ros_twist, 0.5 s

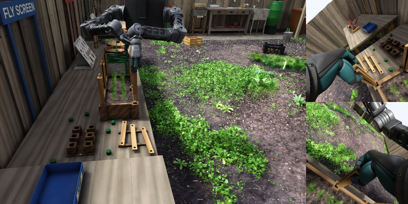R 482 23 1053, 4 1 -100, -41 91 0, 22, tips 17 27 124, 23 64 125, 5 63 125, -10 43 55. L 724 115 1054, 0 -1 -100, -94 -34 0, 22, tips 15 -27 124, 24 -63 126, 7 -64 125, -10 -43 56. Base. Camera 1869 479 1481, -86 -19 -47, -22 98 2

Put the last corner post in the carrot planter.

right_twist: {linear: {x: 0.005, y: 0.007, z: -0.077}, angular: {x: -0.03, y: 0.04, z: 0.05}}
right_gripper: {position: 0.007}
right_thumb: {thumb_x: 0.000, thumb_y: 0.000, thumb_z: 0.000}
right_index: {index_x: 0.000, index_y: 0.000, index_z: 0.000}
right_middle: {middle_x: 0.000, middle_y: 0.000, middle_z: 0.000}
right_ring: {ring_x: 0.000, ring_y: 0.000, ring_z: 0.000}
left_twist: {linear: {x: -0.002, y: -0.003, z: -0.079}, angular: {x: 0.00, y: -0.02, z: 0.01}}
left_gripper: {position: 0.007}
left_thumb: {thumb_x: 0.002, thumb_y: 0.000, thumb_z: 0.001}
left_index: {index_x: 0.000, index_y: 0.000, index_z: 0.000}
left_middle: {middle_x: 0.000, middle_y: 0.000, middle_z: 0.000}
left_ring: {ring_x: 0.000, ring_y: 0.000, ring_z: 0.000}
cmd_vel: {linear: {x: 0.000, y: 0.000}, angular: {z: 0.000}}
